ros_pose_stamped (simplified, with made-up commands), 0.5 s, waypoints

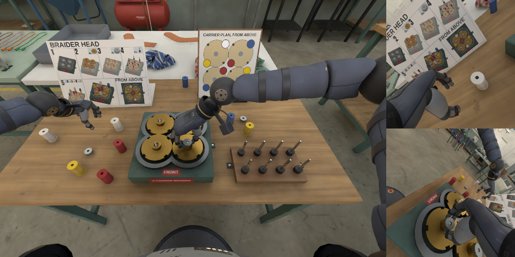R 427 20 110, 1 0 -100, -18 98 0, 22, tips 12 27 124, 24 64 125, 6 65 125, -10 40 61, -21 39 55. L 570 418 61, 0 0 -100, -100 -4 0, 50, tips 15 -14 124, 24 -79 126, 6 -79 125, -10 -40 66, -21 -39 59. Base. Head 0 52. Camera 126 0 571, 62 0 -78, 0 -100 0
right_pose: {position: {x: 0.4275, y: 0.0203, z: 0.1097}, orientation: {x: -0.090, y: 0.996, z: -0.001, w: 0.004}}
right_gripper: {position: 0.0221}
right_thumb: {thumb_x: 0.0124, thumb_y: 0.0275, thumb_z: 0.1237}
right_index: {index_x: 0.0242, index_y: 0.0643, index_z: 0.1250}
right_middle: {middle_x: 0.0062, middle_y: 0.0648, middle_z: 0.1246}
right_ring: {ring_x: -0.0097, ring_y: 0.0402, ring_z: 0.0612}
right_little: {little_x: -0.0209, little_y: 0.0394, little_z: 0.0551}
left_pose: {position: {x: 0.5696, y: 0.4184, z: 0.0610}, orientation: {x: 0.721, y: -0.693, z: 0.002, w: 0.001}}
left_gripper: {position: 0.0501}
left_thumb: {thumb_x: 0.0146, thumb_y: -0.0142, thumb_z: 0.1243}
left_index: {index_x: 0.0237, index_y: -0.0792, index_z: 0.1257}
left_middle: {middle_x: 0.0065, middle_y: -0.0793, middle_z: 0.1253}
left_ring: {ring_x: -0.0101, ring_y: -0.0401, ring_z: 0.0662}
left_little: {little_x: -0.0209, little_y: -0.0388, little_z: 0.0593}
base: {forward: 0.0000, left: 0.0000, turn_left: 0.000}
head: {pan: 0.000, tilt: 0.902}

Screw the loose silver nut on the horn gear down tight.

right_pose: {position: {x: 0.4267, y: 0.0203, z: 0.1082}, orientation: {x: 0.129, y: 0.992, z: 0.000, w: 0.004}}
right_gripper: {position: 0.0065}
right_thumb: {thumb_x: 0.0194, thumb_y: 0.0477, thumb_z: 0.1181}
right_index: {index_x: 0.0227, index_y: 0.0548, index_z: 0.1229}
right_middle: {middle_x: 0.0057, middle_y: 0.0563, middle_z: 0.1218}
right_ring: {ring_x: -0.0096, ring_y: 0.0412, ring_z: 0.0586}
right_little: {little_x: -0.0211, little_y: 0.0404, little_z: 0.0529}
left_pose: {position: {x: 0.5695, y: 0.4184, z: 0.0609}, orientation: {x: 0.721, y: -0.693, z: 0.002, w: 0.001}}
left_gripper: {position: 0.0500}
left_thumb: {thumb_x: 0.0146, thumb_y: -0.0140, thumb_z: 0.1243}
left_index: {index_x: 0.0233, index_y: -0.0802, index_z: 0.1257}
left_middle: {middle_x: 0.0064, middle_y: -0.0802, middle_z: 0.1252}
left_ring: {ring_x: -0.0102, ring_y: -0.0401, ring_z: 0.0660}
left_little: {little_x: -0.0207, little_y: -0.0388, little_z: 0.0596}
base: {forward: 0.0001, left: 0.0000, turn_left: 0.000}
